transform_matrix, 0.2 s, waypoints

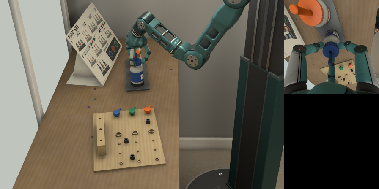R 287 -426 132, 3 -3 -100, -15 99 -4, 44, tips 0 -32 151, 24 14 150, -26 15 152. Base. Camera 1084 1072 1094, -40 -73 -56, -86 51 -5
matrix: -0.988 -0.152 0.027 0.287 -0.152 0.988 -0.033 -0.426 -0.022 -0.037 -0.999 0.132; gripper: 0.044; thumb: 0.000 -0.032 0.151; index: 0.024 0.014 0.150; middle: -0.026 0.015 0.152
base: 0.000 0.000 0.000

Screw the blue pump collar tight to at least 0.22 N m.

matrix: -0.963 -0.266 0.039 0.287 -0.267 0.963 -0.033 -0.426 -0.029 -0.043 -0.999 0.132; gripper: 0.024; thumb: 0.000 -0.008 0.141; index: -0.004 -0.002 0.134; middle: 0.004 -0.002 0.134
